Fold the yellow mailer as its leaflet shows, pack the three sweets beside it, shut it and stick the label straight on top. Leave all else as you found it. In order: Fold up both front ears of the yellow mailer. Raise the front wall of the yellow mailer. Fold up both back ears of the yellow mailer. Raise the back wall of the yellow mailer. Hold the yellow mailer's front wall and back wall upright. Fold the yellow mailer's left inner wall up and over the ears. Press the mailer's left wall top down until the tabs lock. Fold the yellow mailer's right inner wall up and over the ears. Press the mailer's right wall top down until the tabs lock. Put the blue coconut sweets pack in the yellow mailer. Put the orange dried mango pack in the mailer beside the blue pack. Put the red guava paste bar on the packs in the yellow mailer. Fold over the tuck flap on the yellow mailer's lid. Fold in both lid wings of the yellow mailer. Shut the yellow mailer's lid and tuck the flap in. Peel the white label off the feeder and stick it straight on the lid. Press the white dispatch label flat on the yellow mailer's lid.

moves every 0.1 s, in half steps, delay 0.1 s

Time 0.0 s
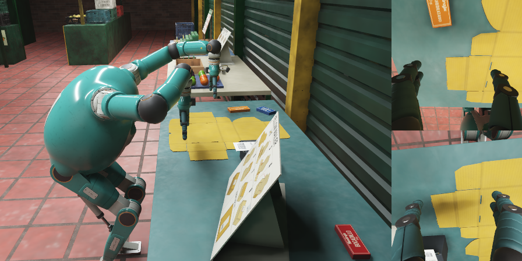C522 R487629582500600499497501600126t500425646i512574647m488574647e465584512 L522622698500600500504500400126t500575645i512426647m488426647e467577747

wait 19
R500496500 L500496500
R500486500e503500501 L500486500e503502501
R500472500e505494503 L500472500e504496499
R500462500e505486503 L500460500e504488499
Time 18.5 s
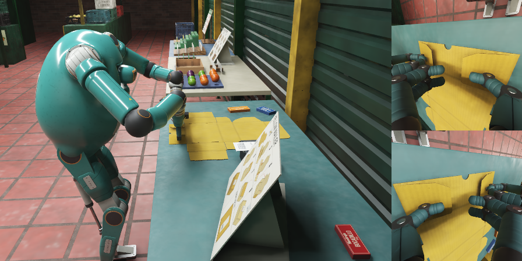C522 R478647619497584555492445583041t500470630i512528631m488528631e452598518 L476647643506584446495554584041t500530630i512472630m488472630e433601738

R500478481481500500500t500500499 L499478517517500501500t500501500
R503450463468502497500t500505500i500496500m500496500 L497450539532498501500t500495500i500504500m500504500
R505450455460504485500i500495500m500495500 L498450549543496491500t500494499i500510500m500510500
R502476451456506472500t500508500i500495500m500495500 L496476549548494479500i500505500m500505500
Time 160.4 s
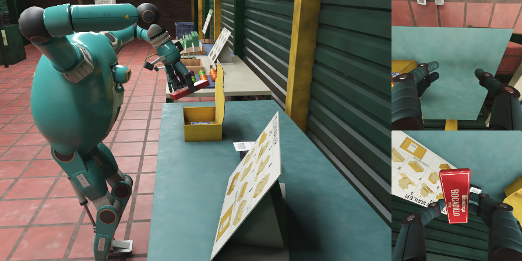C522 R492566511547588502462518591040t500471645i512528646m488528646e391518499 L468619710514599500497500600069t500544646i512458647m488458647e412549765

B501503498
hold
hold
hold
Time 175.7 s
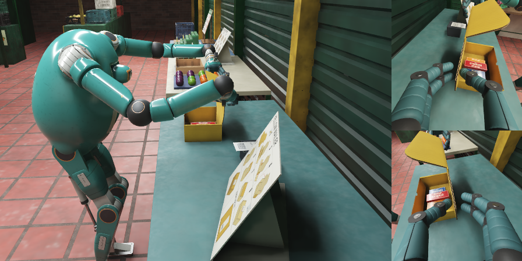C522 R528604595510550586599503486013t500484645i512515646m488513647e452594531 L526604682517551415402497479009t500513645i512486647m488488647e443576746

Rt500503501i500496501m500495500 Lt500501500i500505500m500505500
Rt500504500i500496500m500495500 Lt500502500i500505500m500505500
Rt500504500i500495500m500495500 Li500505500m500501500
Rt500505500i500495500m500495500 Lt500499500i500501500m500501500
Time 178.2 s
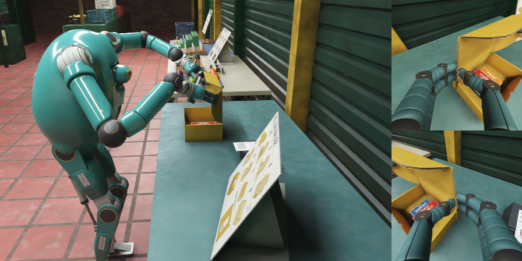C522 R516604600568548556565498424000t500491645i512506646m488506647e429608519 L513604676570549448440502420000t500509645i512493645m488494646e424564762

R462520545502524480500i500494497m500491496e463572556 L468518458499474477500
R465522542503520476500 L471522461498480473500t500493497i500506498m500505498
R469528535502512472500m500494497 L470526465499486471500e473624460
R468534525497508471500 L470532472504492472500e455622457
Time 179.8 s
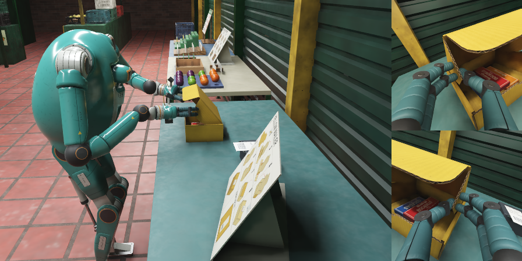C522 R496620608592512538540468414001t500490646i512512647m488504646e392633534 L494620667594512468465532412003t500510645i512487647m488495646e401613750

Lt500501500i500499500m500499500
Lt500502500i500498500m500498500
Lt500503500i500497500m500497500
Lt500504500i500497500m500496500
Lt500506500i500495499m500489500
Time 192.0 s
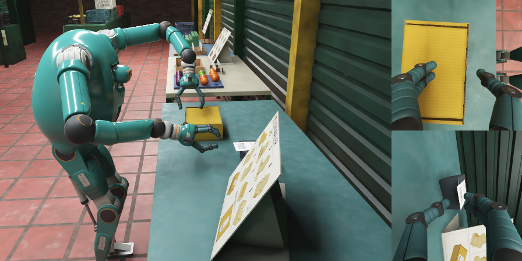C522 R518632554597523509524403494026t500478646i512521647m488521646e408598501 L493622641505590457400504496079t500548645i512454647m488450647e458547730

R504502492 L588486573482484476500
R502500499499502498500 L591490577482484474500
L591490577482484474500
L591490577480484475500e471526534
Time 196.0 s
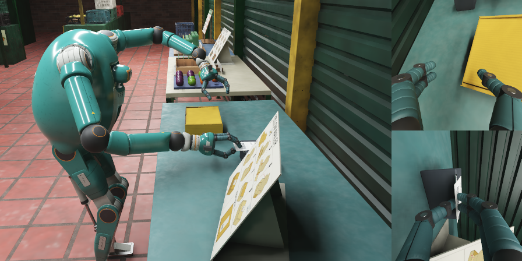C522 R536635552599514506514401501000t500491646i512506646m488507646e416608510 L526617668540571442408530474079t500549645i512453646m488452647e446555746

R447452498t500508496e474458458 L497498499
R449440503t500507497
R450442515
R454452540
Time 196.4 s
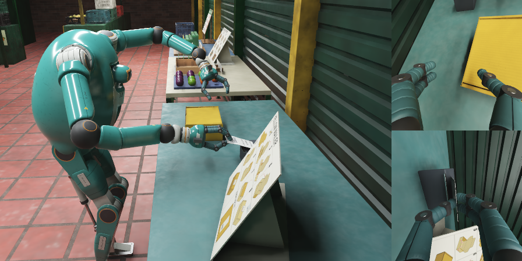C522 R525625552599514506514401500000t500492645i512506646m488506646e410599502 L526616668540571442408530474079t500549645i512453646m488452647e446555746

R459466565
R465482590e525530528 L500500500
R469492608500502500500e538550547
R469496616e539564563
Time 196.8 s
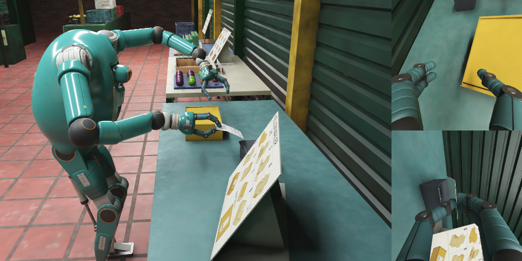C522 R517619567599514506514401501000t500492645i512506646m488507646e414604507 L526616668540571442408530474079t500549645i512453646m488452647e446555746

R469496616e538568574
R470496612499502498500e536564581
R471498609e534558588
R474496604e530550591
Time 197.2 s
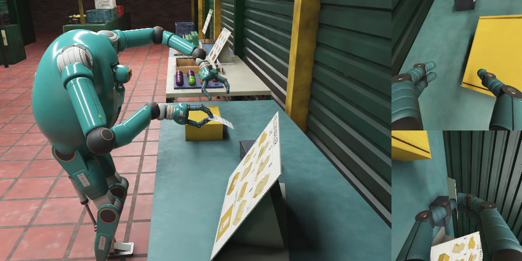C522 R511618589599514505514401500000t500492645i512506646m488507646e420615519 L526617668540571442408530474079t500549645i512453646m488452647e446555746

R473500603498502501500e527546592
R474500598e523538595
R474496598e519530595
R473498596e515526596
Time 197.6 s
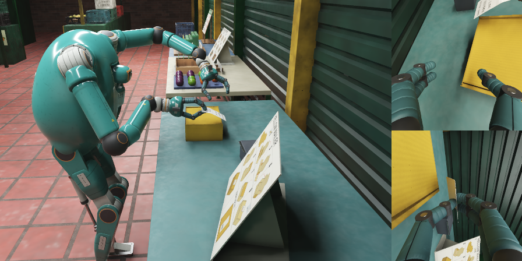C522 R505617611599514503514401501000t500492645i512506646m488507646e426625539 L526616668540571442408530474079t500549645i512453646m488452647e446555746

R475498596503502501500e513520595
R475498596e509514598
R475496589500500500500e507506590
R484498557
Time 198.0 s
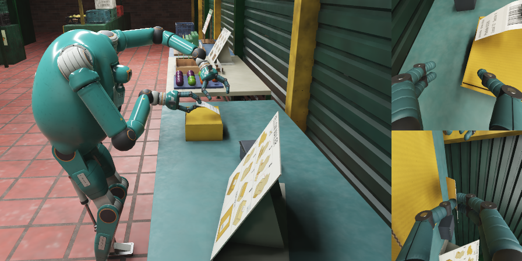C522 R499617635599514502514401500000t500493645i512506646m488507646e429630565 L526616668540571442408530474079t500549645i512453646m488452647e446555746

R495498518
Rt500507497i500498500
R499502498
hold
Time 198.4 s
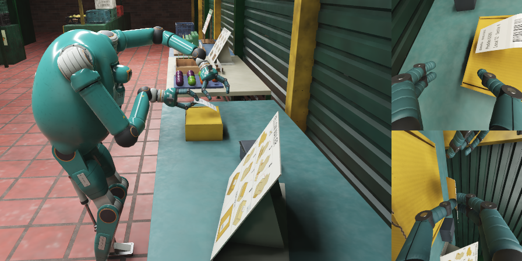C522 R498616639599514502514401500000t500493645i512507647m488507646e429630567 L526616668540571442408530474079t500549645i512453646m488452647e446555746

hold
R502520499i500496498m500498500 L502506480
R504538499499500504500 L504512459
R502540499499500517500 L505514448
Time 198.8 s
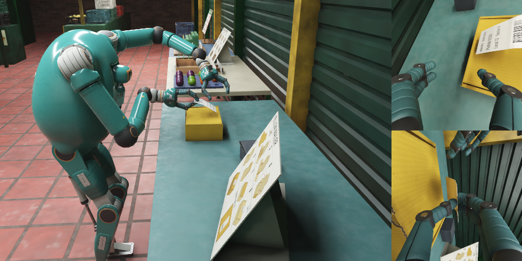C522 R498619639599514502514401500000t500493645i512507647m488507647e428631567 L527617665540571442408530474079t500549645i512453646m488452647e448556744

R498526501500500527500 L504512451
R494518502500498534500m500496498e503498516 L504512451
R494514500499498536500e505496517 L504514451e525498467
R496508499499500523500e504496513 L504514453e525498465
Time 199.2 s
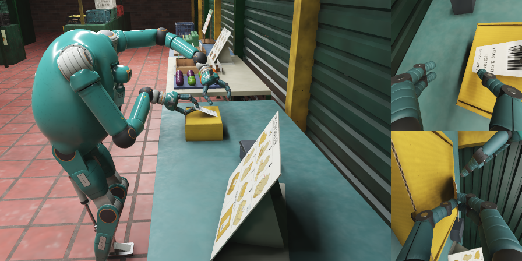C522 R497625639594534503534406501000t500493645i512507646m488507647e428631569 L527620654540571442408530474079t500549645i512453646m488452647e454556737

L503518457e522502468
L502522466
L501526475
L502522485
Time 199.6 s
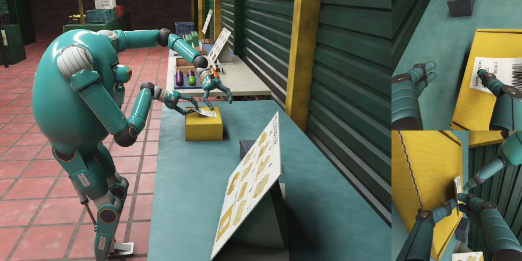C522 R497627639591541502541409501000t500493645i512507646m488507647e428631570 L528624645540571442408530474079t500549645i512453646m488452647e458558731

L500522494
L499520498
L500520500
L500520500
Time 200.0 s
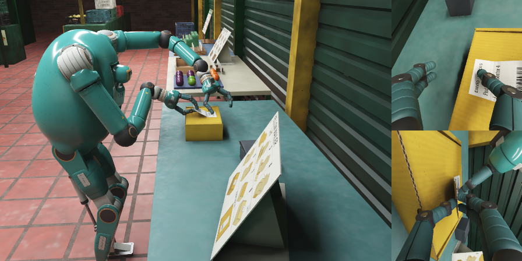C522 R497626639591541502541409501000t500493645i512507646m488507647e428630570 L528627644540570441408530474078t500547645i512453646m488452647e458560730

L503520501t500502501
Lt500503501
L503518501t500504501
Rt500505497i500497499m500497499
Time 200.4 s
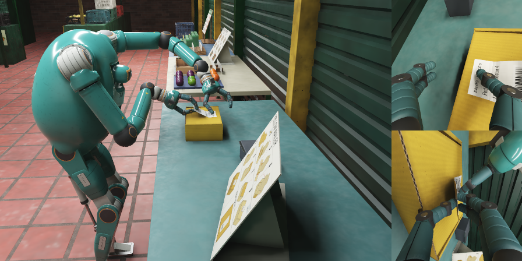C522 R496627639591541502541409501000t500493645i512507646m488507647e428630570 L528627644539571441408529474077t500546645i512453646m488452647e458560730

R503494501t500502499i500499500m500499500 L503520501t500505501
R504492501t500499500i500501500m500501500 L503522501
R504492501t500498500i500502500m500502500 L503524501t500506502
R504492501t500497500i500504500m500504500 L503526501
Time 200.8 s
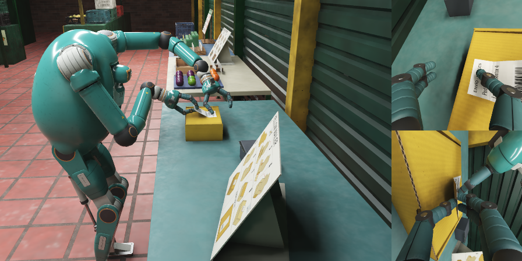C522 R497626639591541502541409501000t500493645i512507647m488508647e428630570 L528627644539570441408529474077t500546645i512453646m488452647e458560730

R504492501t500496500i500505500m500505500 Lt500507501
R504494499t500490500i500509500m500509500 Lt500508501
R496496499t500490500m500507500
R489498499t500491500 Lt500509500
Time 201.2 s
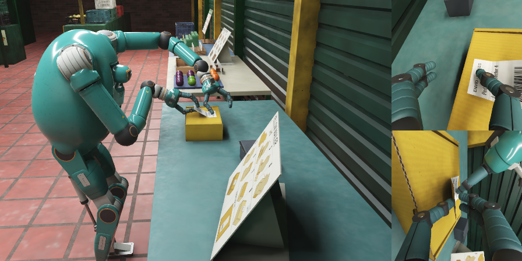C522 R497624639591541502541409501014t500484646i512514647m488515647e429630571 L528627644539570440408528474077t500546646i512453646m488452647e458560730

R483500499t500495499 Lt500509500
R479498498t500500498 Lt500510500
R477496501
R476498503t500505498
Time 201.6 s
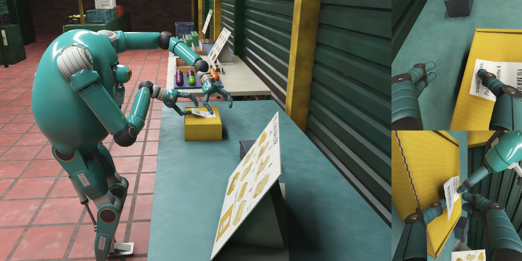C522 R494625639591540502540409501026t500475646i512518647m488518647e427631570 L528627643538570440408528474082t500552646i512453646m488452647e458560730

R476498503t500506498 Lt500503500
R475498501t500507498 Lt500500501
R477498501t500507498 Lt500497501
R477498501t500507498 Lt500495501
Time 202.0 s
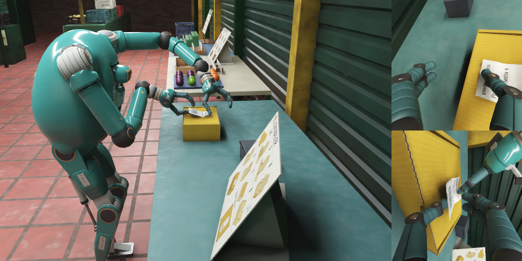C522 R490625639592540502540408501023t500477646i512518647m488518647e425632571 L528627643538570440407527473088t500557645i512453646m488452647e458560730

Rt500507498 Lt500493501
R486496502t500507498 Lt500491501
Lt500489501
Rt500506498 Lt500488501
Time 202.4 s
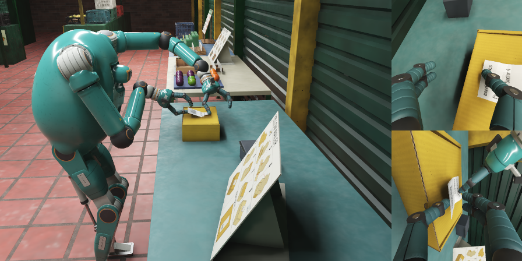C522 R489625639592540502540408501021t500480646i512518647m488518647e424632571 L527627643537570440407526474087t500556645i512453646m488452647e458561730

R492498502t500506497 Lt500487501
R490498503 Lt500486501
R489498504 Lt500485501
R484498503 Lt500485501
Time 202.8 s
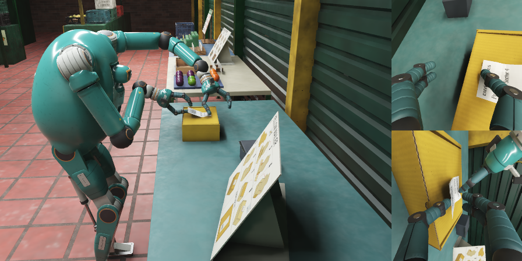C522 R488624639591540502540408501020t500481646i512518647m488518647e424633571 L527627643537571440407526474084t500554645i512453646m488452647e458561730

R484498503 Lt500486501
R488498502
R497502499 Lt500495501
Rt500499500e506498498 Lt500497501
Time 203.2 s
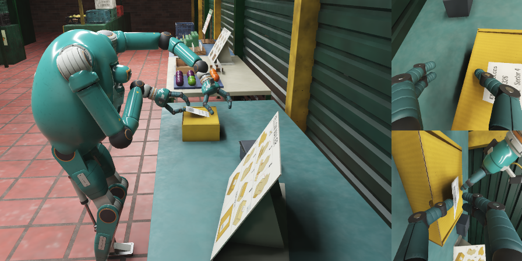C522 R485624639591540503540408501015t500486643i512518647m488518647e423633571 L527627643538570440408528473073t500543645i512453646m488452647e458561730

Rt500498501 Lt500498500
Lt500499500
Rt500497502 Lt500500501
Lt500501501
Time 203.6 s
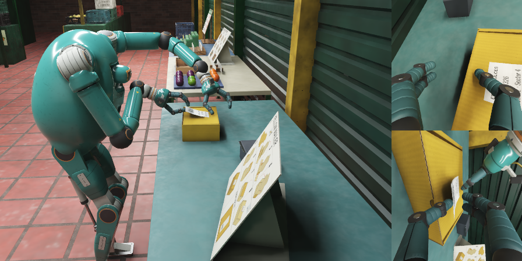C522 R485624639591541502541409501017t500484644i512518647m488518647e424633571 L527627643539570440408528473074t500544645i512453646m488452647e458560730

R504502501t500498501 Lt500502501
R506504500t500498501 Lt500502501
Lt500503501
hold
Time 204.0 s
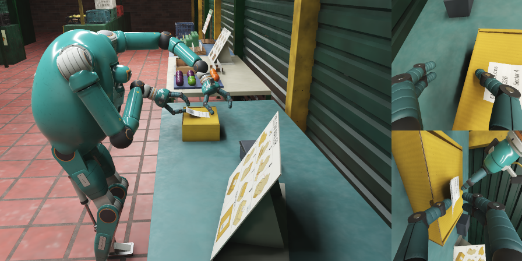C522 R486624639591541502541409501019t500481646i512518647m488518647e424633571 L528627643539570440408528473076t500545646i512453646m488452647e458560730

Lt500504500
Lt500504500
R500500500 Lt500505500
R498500501
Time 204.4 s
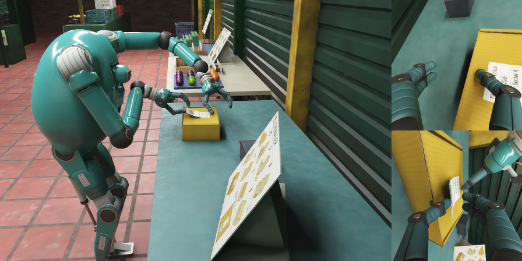C522 R486624639591541502541409501020t500481646i512518647m488518647e424633571 L528627643539570440408528473077t500546645i512453646m488452647e458560730

R494502502 Lt500505500
R492502500t500500499 Lt500505501
R492500500t500501499 Lt500505501
Rt500501499 Lt500506501
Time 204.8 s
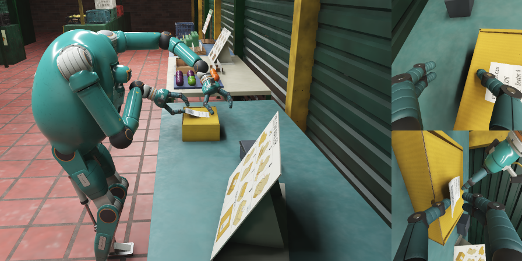C522 R484624639591541502541409501020t500480646i512518647m488518647e423633571 L528627643539570440408528473078t500547645i512453646m488452647e458560730

hold
hold
R498502501 Lt500506500
R494502500 Lt500507500
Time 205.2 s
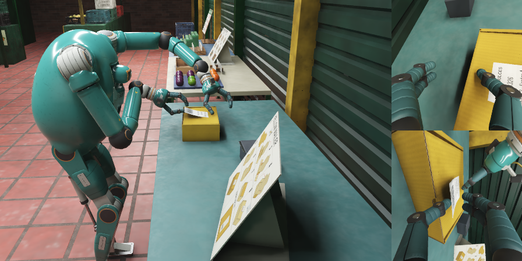C522 R484624639591541502541409501019t500481645i512518647m488518647e423633571 L528627643539570440408528473078t500547646i512453646m488452647e458560730

R494500500
R494500500
Lt500507500
hold
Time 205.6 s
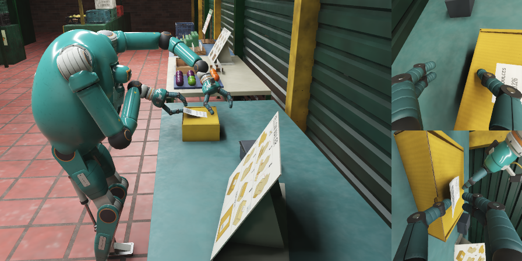C522 R482624639591541502541409501019t500481645i512518647m488518647e422634571 L528627643539570440408529473078t500548646i512453646m488452647e458560730

Lt500507500
Rt500500501
Lt500507500
R498502501
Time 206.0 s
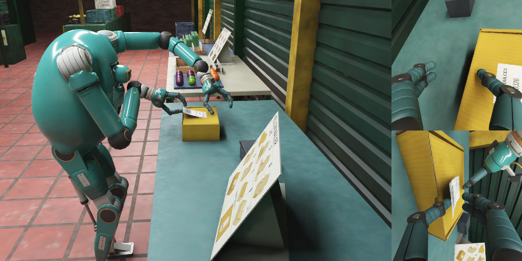C522 R482624639591541502541409501020t500481646i512518647m488518647e422634571 L528627643539570440408529473079t500548645i512453646m488452647e458560730

R494502500 Lt500508500
R491500499
R494500500
hold
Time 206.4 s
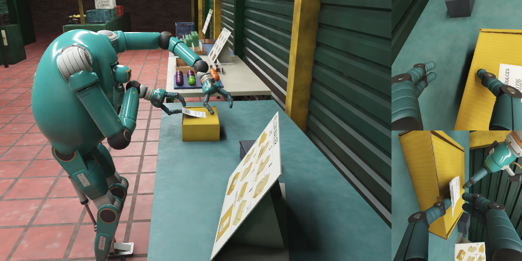C522 R480624639591541502541409501019t500481646i512518647m488518647e421634571 L528627643539570440408529473079t500548645i512453646m488452647e458560730

R500502500t500500499
hold
Lt500508500
hold
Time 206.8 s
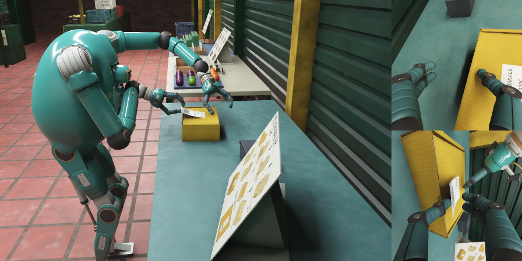C522 R480624639591541502541409501019t500481645i512518647m488518647e421634571 L528627643540570440408529473079t500548645i512453646m488452647e458560730

L500524506
L500506506
Rt500499500 L499488504506504498500
L494476500503512497500
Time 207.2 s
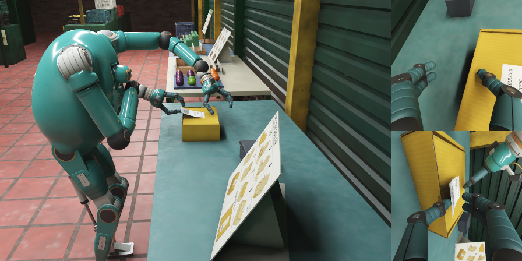C522 R480625639591541502541409501019t500481645i512518647m488518647e421634571 L528627644539571441408528473082t500551646i512453646m488452647e458560730

R503500501 L487468493501520496500t500501500
R511500501501500504500t500500501 L478482490501530497500t500495500
R521502500500500506500 L472494486500538500500t500494500
R525502499499500509500 L472500484500542500500t500495500
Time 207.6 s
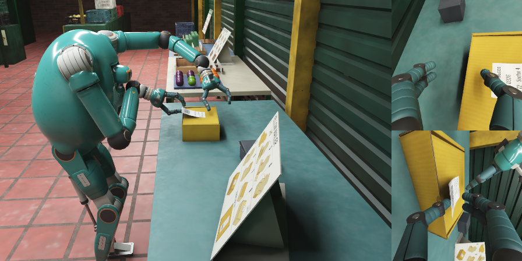C522 R482624639591542503542409501020t500480646i512518647m488518647e422634572 L525621642530571436405530490083t500553646i512453646m488452647e457562731

R525502499499500509500t500501500e516490505 L470500484500544500500
R523502499500500508500e516490503 L470498484498544501500
R521504500500500508500 L472500484498540501500
R517504501500500508500 L482502489500526500500
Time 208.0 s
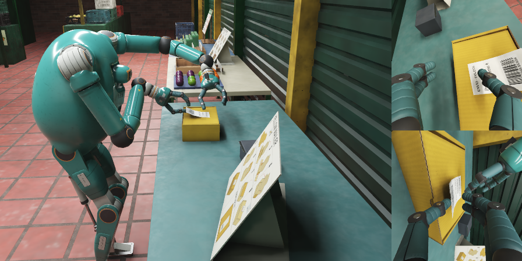C522 R487624639588547502547412501020t500481646i512518647m488518647e425632573 L518621638508571430407530520080t500549646i512453646m488452647e458568728

R515504500500500508500
R513506500500500506500
R510508499500500506500t500500499
R508506500
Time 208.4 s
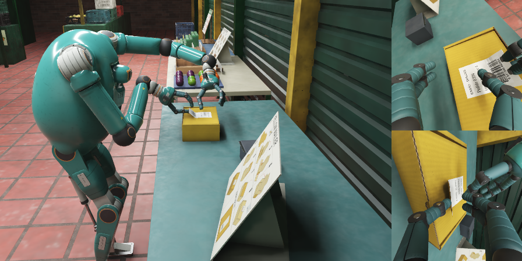C522 R490625639586552502552414501019t500481646i512518647m488518647e426631574 L516621637503571429409530527080t500549646i512453646m488452647e459569727

hold
hold
Rt500498501
hold
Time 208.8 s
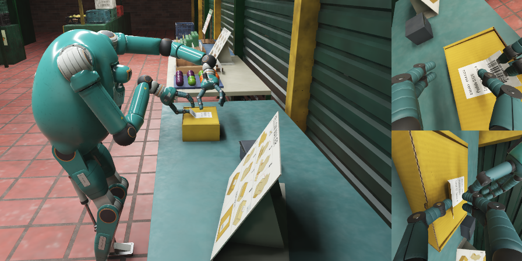C522 R491626639585553502553415501019t500482645i512518647m488518647e426631574 L516621637503571430409530527080t500549646i512453646m488452647e459569727

hold
R497500499 L500502500
R496500499 L500504500
hold
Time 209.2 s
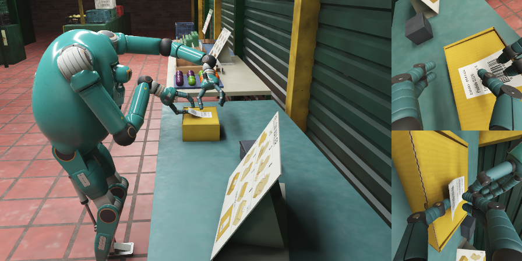C522 R490626639585553502553415501020t500481645i512518647m488518647e426631574 L516621637503571430409530527080t500549646i512453646m488452647e459569727

hold
hold
L497516499
L495530497e499510498
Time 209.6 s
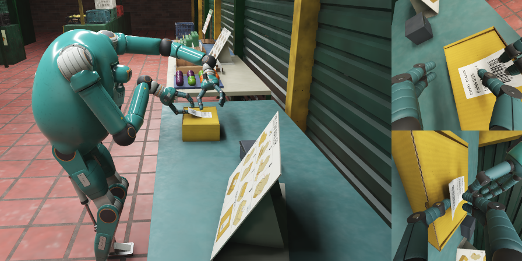C522 R490625639585553502553415501020t500481645i512518647m488518647e426631574 L516622637503571429409530527080t500549646i512453646m488452647e459570727

L495532497
L499524498
L500522500
L501520502
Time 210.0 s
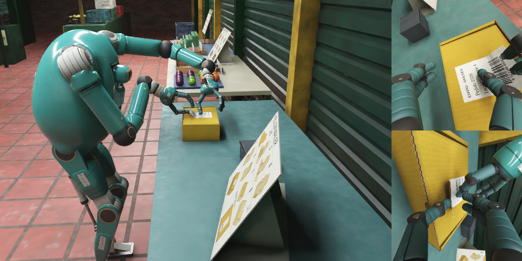C522 R490625639585553502553415501020t500481645i512518647m488518647e426631574 L515627637502571429408530527080t500549645i512453646m488452647e459572726

L500526500
R500502500 L500530500
R496502499 L503532501
R489502499
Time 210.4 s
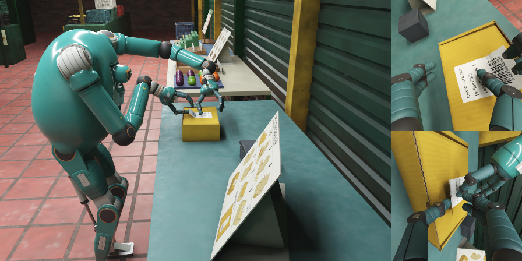C522 R489626639585553502553415501020t500481645i512518647m488518647e425632574 L515627637501570429408528527078t500547645i512453646m488452647e459573725

R485500498 Lt500502501
R484498501 L504528501
R484498501
R487500500 Lt500502501
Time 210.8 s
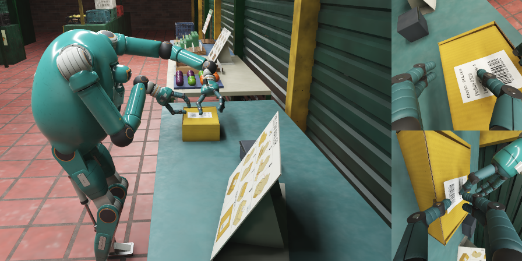C522 R485626639585553502553415501020t500481645i512518647m488518647e424633574 L515628637500571429408527527079t500548645i512453646m488452647e459573725

R494500500 Lt500502501
hold
Lt500503502
hold
hold
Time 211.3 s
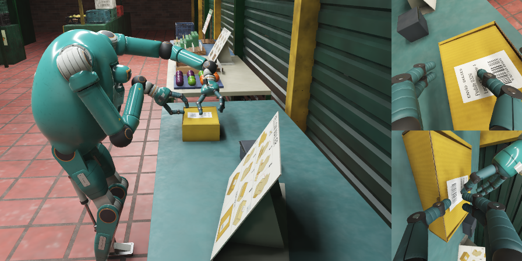C522 R484626639585553502553415501020t500481645i512518647m488518647e423633574 L516627637500571429408527527079t500548645i512453646m488452647e459573725

hold
R504498499
R506498498
hold
Lt500503500
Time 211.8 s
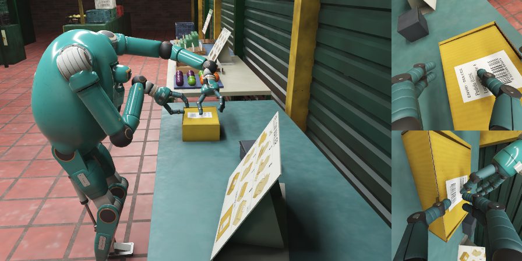C522 R484625639585553502553415501020t500481645i512518647m488518647e423633574 L516627637500571429408527527079t500548646i512453646m488452647e459573725

hold
hold
R506498467500492492500e500500448 L503526501
R508496432501484483500t500496500i500504500m500504500e491500392 L503520501t500503501
R508494412503480482500t500488500i500513500m500513500e483494363 L503516501
